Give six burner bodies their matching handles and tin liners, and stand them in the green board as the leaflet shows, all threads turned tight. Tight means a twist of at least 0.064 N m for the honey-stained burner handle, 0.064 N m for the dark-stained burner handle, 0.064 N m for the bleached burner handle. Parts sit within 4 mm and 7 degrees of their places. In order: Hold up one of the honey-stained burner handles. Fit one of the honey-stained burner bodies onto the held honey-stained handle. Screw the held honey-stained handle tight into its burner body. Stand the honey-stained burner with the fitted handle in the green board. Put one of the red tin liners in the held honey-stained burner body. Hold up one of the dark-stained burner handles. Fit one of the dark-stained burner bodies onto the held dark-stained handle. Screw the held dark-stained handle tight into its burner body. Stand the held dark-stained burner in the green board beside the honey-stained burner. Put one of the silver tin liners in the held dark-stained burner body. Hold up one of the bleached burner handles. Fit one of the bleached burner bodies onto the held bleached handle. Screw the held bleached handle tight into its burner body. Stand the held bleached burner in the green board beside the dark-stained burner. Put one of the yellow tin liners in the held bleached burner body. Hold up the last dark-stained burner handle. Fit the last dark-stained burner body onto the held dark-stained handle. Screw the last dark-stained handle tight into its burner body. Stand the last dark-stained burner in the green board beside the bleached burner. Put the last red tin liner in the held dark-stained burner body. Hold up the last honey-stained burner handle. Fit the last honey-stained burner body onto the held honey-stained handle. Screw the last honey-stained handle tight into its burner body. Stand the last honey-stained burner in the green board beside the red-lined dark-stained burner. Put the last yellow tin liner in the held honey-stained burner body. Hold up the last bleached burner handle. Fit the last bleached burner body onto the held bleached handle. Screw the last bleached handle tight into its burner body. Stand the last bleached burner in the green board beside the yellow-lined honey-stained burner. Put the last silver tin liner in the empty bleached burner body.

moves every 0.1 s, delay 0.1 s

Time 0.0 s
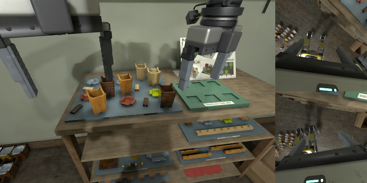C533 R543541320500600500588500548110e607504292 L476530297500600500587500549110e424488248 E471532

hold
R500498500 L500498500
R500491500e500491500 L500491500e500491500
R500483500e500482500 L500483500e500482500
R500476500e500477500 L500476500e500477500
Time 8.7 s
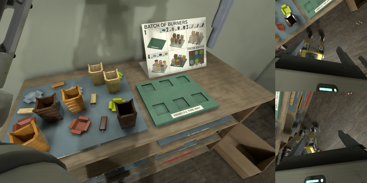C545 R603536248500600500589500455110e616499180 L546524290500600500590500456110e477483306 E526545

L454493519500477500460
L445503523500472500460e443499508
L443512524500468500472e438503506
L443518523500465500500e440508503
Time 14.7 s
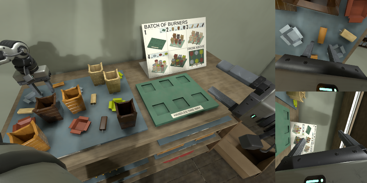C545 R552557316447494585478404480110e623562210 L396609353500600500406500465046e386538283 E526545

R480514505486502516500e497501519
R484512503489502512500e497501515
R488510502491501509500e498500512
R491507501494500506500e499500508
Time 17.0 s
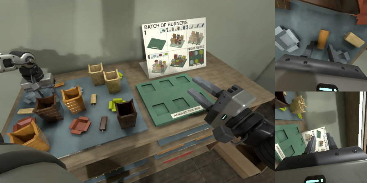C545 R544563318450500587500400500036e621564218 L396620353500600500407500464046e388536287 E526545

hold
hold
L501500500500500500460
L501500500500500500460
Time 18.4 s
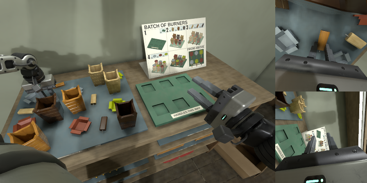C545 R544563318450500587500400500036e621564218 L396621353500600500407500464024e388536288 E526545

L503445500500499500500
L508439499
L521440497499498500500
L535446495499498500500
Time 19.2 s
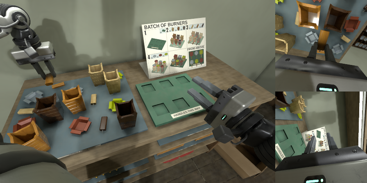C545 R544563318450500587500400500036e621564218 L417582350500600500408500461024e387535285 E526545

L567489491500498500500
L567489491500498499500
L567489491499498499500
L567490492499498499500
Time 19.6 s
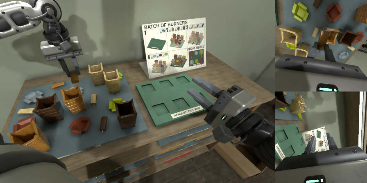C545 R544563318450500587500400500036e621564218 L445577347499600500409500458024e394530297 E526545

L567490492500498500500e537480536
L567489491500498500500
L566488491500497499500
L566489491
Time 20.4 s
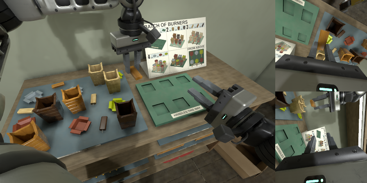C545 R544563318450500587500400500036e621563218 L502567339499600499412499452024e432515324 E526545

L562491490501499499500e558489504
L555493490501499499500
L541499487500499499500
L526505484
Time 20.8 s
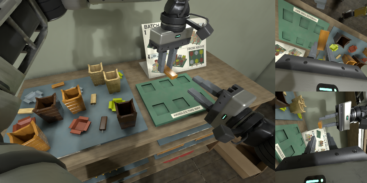C545 R544563318450500587500400500036e621563218 L529563335499600500413499450024e457511326 E526545

L512505489
hold
L500500500
hold
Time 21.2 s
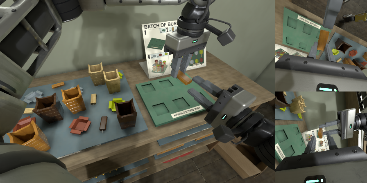C545 R544563318450500587500400500036e621563218 L536565331500600500413500450024e464511326 E526545

R499500501500500500492
R496501508503500502500
R491502516505500503500
R489502520503500503500
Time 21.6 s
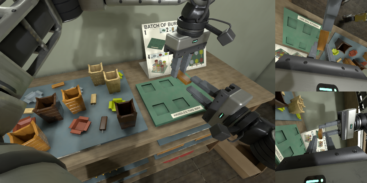C545 R542563320450497586502400497028e620565219 L536565331500600500413500450024e464511326 E526545

R489499519
R492499514
R495499509
R498500504
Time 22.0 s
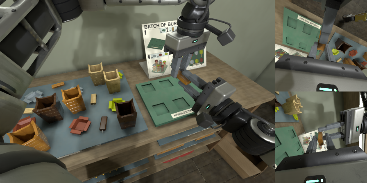C545 R538563327450494586504400496028e615570226 L536565331500600500413500450024e464511326 E526545

hold
hold
R500500500500500500472
hold
hold
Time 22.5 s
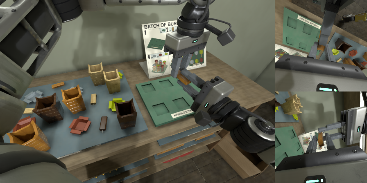C545 R538563328450495586504400496013e615570228 L536565331500600500413500450024e464511326 E526545

hold
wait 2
L500500500500500500520
hold
hold
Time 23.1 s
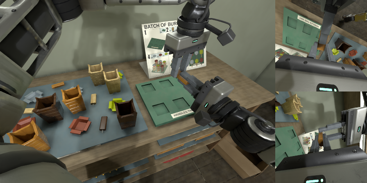C545 R538563328450494586504400496013e615570228 L536564331500600500413500450039e464511326 E526545

hold
L500493500500501500500
L500480500500503500500
L497467499500509500500
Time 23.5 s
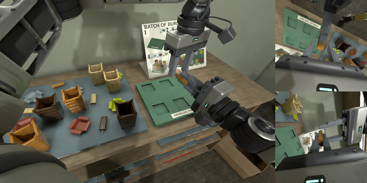C545 R538563328450494586504400496013e615570228 L536562331500600500413500451044e464511325 E526545

L490459497500516499500
R499500500505500492500 L477460493499522499540
R499500500513500477500 L459468488499527499540
R500500500518501466500 L447483484499531499540
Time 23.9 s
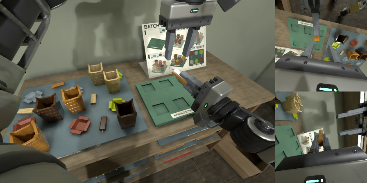C545 R538563328449494586495401490013e615570228 L529546328501600499403501475062e460505324 E526545

R500500500520502463500 L442499482499534499517
R500499500521502463500 L440510482499535499500
R500499499520501463500 L440514482499536499500
R500500499520501462500 L440514482499537499500
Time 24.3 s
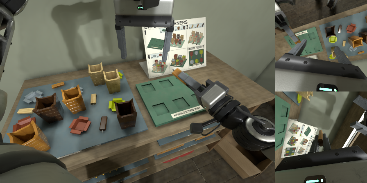C545 R538563327449497586440430461013e619559232 L501547320503600497405503531094e430511322 E526545

R500500500520501462500 L440514481500538499500
R500500500520501463500e503472512 L440515481500539498500
R500500500520501463500 L440515481499539498500
R500500500516501471500 L440515482499539498500
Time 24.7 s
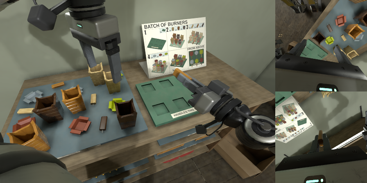C545 R538563327449499586416478450013e621550235 L479552313504600497432505573094e412519314 E526545

R500500500508501486500 L440514482500540498500
L440514481500540498500
R499499500e500501500 L440514481500538497500e462528430
Re500499501 L442514482500537497500e471528426
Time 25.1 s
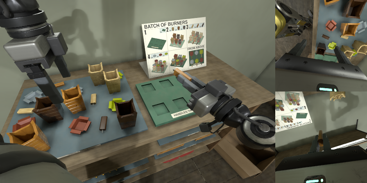C545 R538563327450500587413501450013e621545237 L450558305505600494490506599094e386533283 E526545

L444514483501535497500e481524426
L445516483501533498500e489520425
L446523483501533498500e499518428
L451533485501532497500e506512431
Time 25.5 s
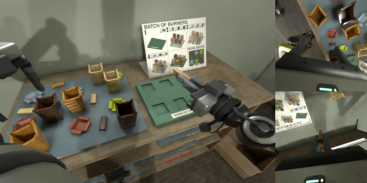C545 R538563327450500587413500450013e621545237 L430564298507600493534504594094e381541260 E526545

L460544488501530497500e509497437
L472549492501526498500e508481451
L484547495501520499500e506474473
L493538498501513499500e503477489
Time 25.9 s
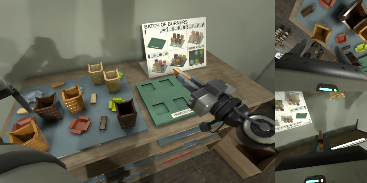C545 R538562327450499587413500450013e621545238 L415582294508599491569501572094e384540234 E526545

L497520499501506500500
L499506500
hold
L500500500500500500500
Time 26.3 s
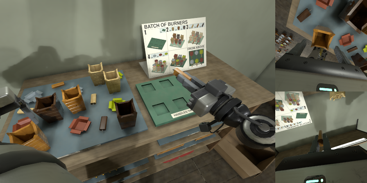C545 R538563327450500587413500450013e621545237 L414590293508599491575500566094e385535230 E526545

hold
hold
L500513500499500500500
L500526500499501500500
L500531500
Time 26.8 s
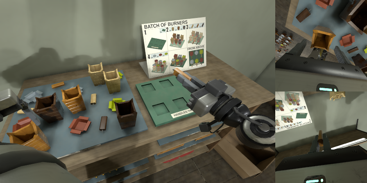C545 R538563327450500587413500450013e621545237 L414594293508599490575500566094e384535231 E526545

L500529500e499505502
L500522499
L500514500
L500507500
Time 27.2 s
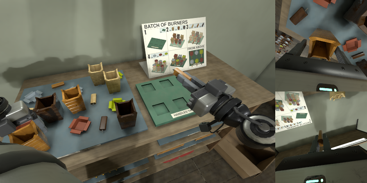C545 R538563327450500587413500450013e621545237 L414604293508599490576500566094e384536232 E526545

hold
hold
L500500500500500500460
L500500500500500500460
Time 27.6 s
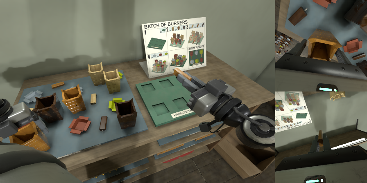C545 R538563327450500587413500450013e621545237 L414606293508599490576500566092e384536233 E526545

L500500500500500500460
L500500500500500500490
L500500500500500500490
L500500500500500500490
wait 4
L508486504
L518472509
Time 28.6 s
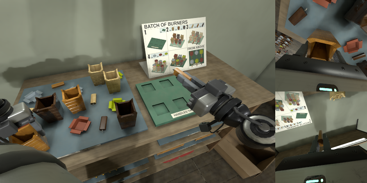C545 R538563327450500587413500450013e621545237 L414605293508599490575500566071e384536233 E526545

L533469517500501500500e492502532
L545472524500502500500e491505554
L552474528500503500500e494502570
L554475528500503500500e501497577
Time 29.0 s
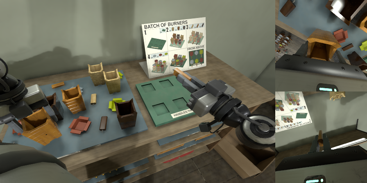C545 R538563327450500587413500450013e621545237 L433591303507599490577501564071e381536255 E526545

L554475528500503499500e510495578
L554475528500503499500
L554475529500503499500
L554475528500503500500
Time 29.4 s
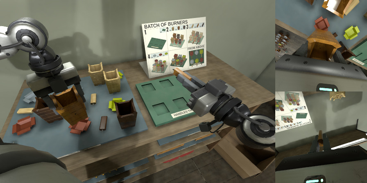C545 R538562327450500587413500450013e621545237 L453582313507599490580501560071e385534280 E526545

L554475528500503500500
L555476528501503499500e545482553
L555477528501503499500
L555479529501503500500
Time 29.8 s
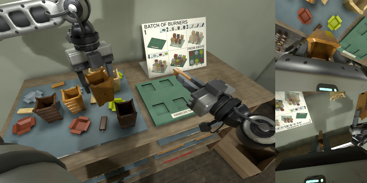C545 R538563327450500587413500450013e621545237 L476571325507599489582501557071e402528307 E526545

L556482529500503500500
L556484529500503499500
L557488529501503499500
L557491529501503499500
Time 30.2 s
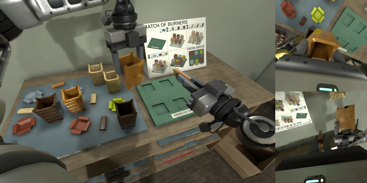C545 R538563327450500587413500450013e621545237 L500564338506599488584501554071e426522322 E526545

L555493527501503500500
L549495521e552492505
L538497508501501499500e537493501
L526498496501501499500
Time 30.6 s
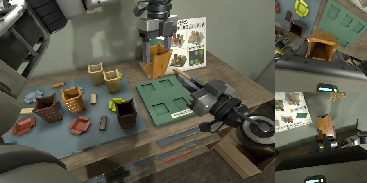C545 R538563327450500587413500450013e620545237 L524561347506599488586501551071e454518328 E526545

L513500494
hold
hold
hold
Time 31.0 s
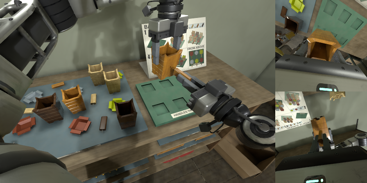C545 R538563327450500587413500450013e621545237 L528561345506599489586500550071e457518328 E526545

hold
hold
R499500504499499500500
R498499508499499499500
R497499509
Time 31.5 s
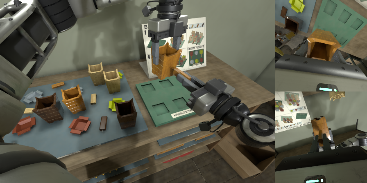C545 R537563329449500586414500449013e620545238 L528561345506599489586500550071e457518328 E526545

R497500507
R497500505 L500499500
R498500504
hold
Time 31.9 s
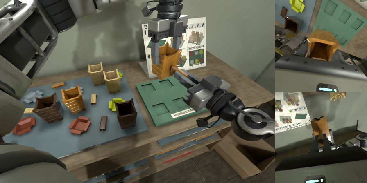C545 R536563331449501586414501449013e619544241 L528561345506599489586500550071e457518328 E526545

R499500501498500503500
R500500501487500520500
R500500501476500539500
R500501500471500549500
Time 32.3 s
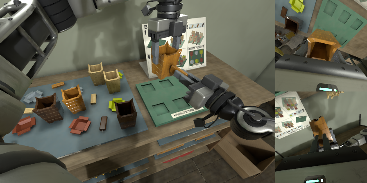C545 R536562332449501586419467452013e619549239 L527561346506599489586500551071e457518328 E526545

R499501500470501550500
R499500500470501549500
R499500500470500549500
R499500501470500550500
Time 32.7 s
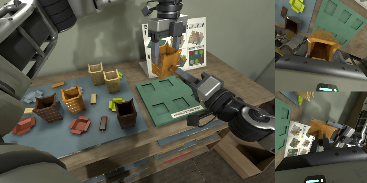C545 R536563332449501586468407482013e617561235 L527561346506599489586500550071e457518328 E526545

R499500501470500550500
R499500501470500549500e493516496
R499500500471500549500
R499500500470501549500
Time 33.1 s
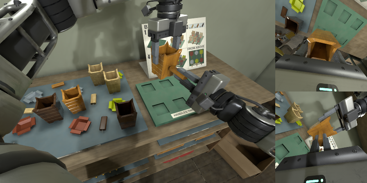C545 R536563332449500586532407519013e614568233 L527560346506599489586500551071e457518328 E526545

R499499501470500549500
R499499501470500549500
R499500501471500549500
R499500501471501549500
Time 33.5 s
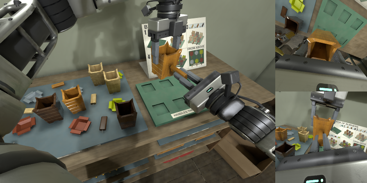C545 R536563332449501586581468549013e610576230 L528560346506599489586500551071e457518328 E526545

R499500501470500549500
R499499501470500549500e484517497
R499500501470500549500
R499500501470500549500
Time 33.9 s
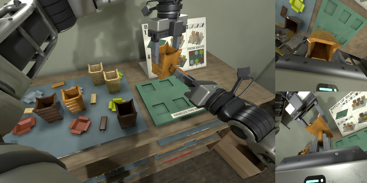C545 R536563332449501586574551544013e603585228 L528560346506599489586500551071e457518328 E526545

R499500501470500549500
R499500501471500549500
R499500501471500549500
R499500501470500549500
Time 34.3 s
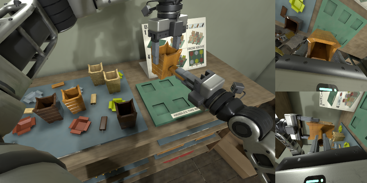C545 R536563332449501586516598509013e591594226 L528561346506599489586500551071e457518328 E526545

R499499501470500549500e460517500
R499500501470501549500
R499500501473501546500
R499500501483500529500
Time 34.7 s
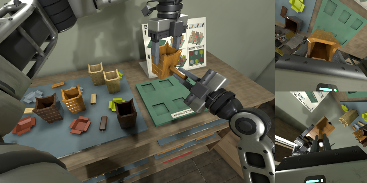C545 R536563332449501586447578468013e573602225 L528561346506599489586500551071e457518328 E526545

R500500501494500511500
hold
hold
R499500501500500499521
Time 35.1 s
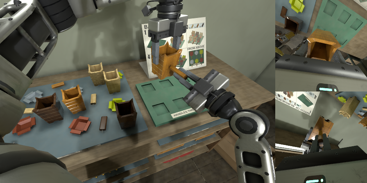C545 R536563332449500586434564460013e566603225 L528561346506599489586500551071e457518328 E526545

hold
hold
hold
R500500500502500496500
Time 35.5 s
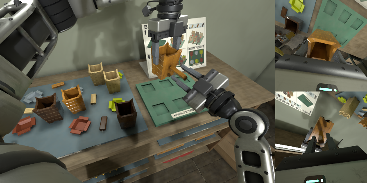C545 R536563332449501586434564460034e566603225 L528561345506599489587500550071e457518328 E526545

R500499500513500478500
R500499500525499459500
R500500499530499449500e548486500
R500501499531499448500
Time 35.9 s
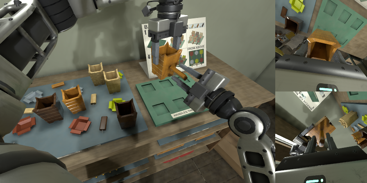C545 R536563332449501586467592479034e574602225 L528561345506599489586500550071e457518328 E526545

R500500499531499448500
R500500500531499448500
R500500500531499448500
R500500500531499448500
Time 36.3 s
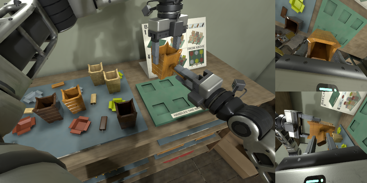C545 R536562332449501586542588524034e592593226 L528560345506599489586500550071e457518328 E526545

R500500499531499448500
R500500499531499449500
R500500499530499449500
R500500500530500448500
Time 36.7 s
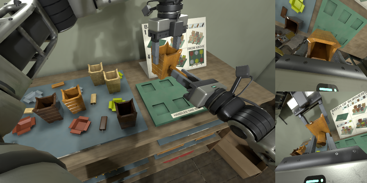C545 R536563332449501586586506551034e606581229 L528560345506599489586500550071e457518328 E526545

R500500500531500448500
R499500500531499448500
R500500500531499448500
R500500500531499449500
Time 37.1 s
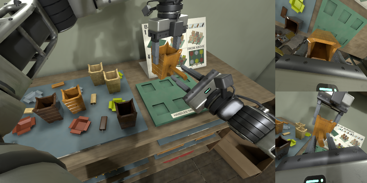C545 R535563332449501586563433539034e611574231 L528560345506599489586500550071e457518328 E526545

R500500500530499449500e512475507
R500500500530499448500
R501499500531499448500
R500500500531499449500
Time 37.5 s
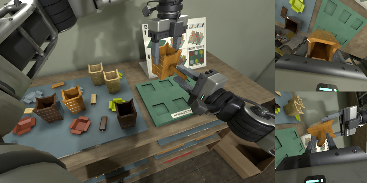C545 R536563332448501586484402492034e616562235 L528561345506599489586500550071e457518328 E526545

R500500500531499449500
R500500500531500448500
R500500500531500448500
R499500500530499449500e503468512
